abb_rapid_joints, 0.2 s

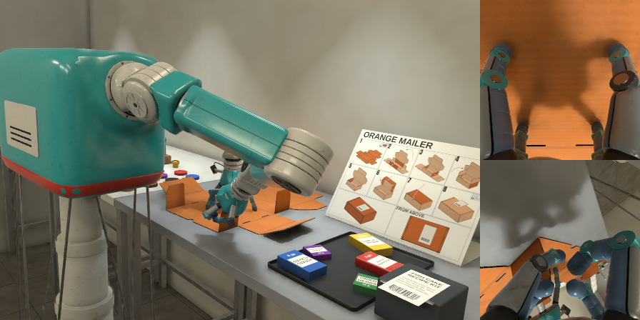R joints 25 71 -56 128 86 -41 -45, 282 -189 49, 0 67 -74, 0 74 67, 6, tips 0 0 123, 19 0 91, 0 19 91, -19 0 91. L joints 78 -2 -85 49 82 -74 -68, 453 -74 12, 0 0 -100, 71 70 0, 126, tips 0 74 123, 74 0 122, 0 -73 123, -73 0 123. Torso joints 521. Base. Camera -454 -991 448, 70 68 -21, 71 -71 4
T_ROB_R: MoveAbsJ [24.7,71.3,-56.3,127.9,86.0,-41.4,-44.8], vmax, fine, tool0;
T_ROB_R: g_MoveTo 6.1;
T_ROB_R: Set_thumb [0.0,-0.2,122.8];
T_ROB_R: Set_index [19.2,0.0,90.9];
T_ROB_R: Set_middle [0.0,19.3,91.1];
T_ROB_R: Set_ring [-19.0,0.0,91.0];
T_ROB_L: MoveAbsJ [78.4,-2.4,-84.8,48.7,81.9,-73.5,-68.2], vmax, fine, tool0;
T_ROB_L: g_MoveTo 126.1;
T_ROB_L: Set_thumb [0.0,73.6,123.0];
T_ROB_L: Set_index [73.7,0.0,122.5];
T_ROB_L: Set_middle [0.0,-73.4,122.8];
T_ROB_L: Set_ring [-73.0,0.0,123.1];
Set_torso [521.0];
Set_base [0.0,0.0,0.0];

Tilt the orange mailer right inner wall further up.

T_ROB_R: MoveAbsJ [25.9,68.5,-57.2,126.5,84.0,-42.3,-43.0], vmax, fine, tool0;
T_ROB_R: g_MoveTo 6.5;
T_ROB_R: Set_thumb [0.0,-0.3,122.8];
T_ROB_R: Set_index [19.3,0.0,90.9];
T_ROB_R: Set_middle [0.0,19.7,91.3];
T_ROB_R: Set_ring [-18.7,0.0,91.3];
T_ROB_L: MoveAbsJ [77.7,-3.7,-85.5,46.6,81.6,-73.2,-68.8], vmax, fine, tool0;
T_ROB_L: Set_thumb [0.0,72.3,123.4];
T_ROB_L: Set_index [72.7,0.0,122.9];
T_ROB_L: Set_middle [0.0,-72.0,123.0];
T_ROB_L: Set_ring [-72.4,0.0,122.9];
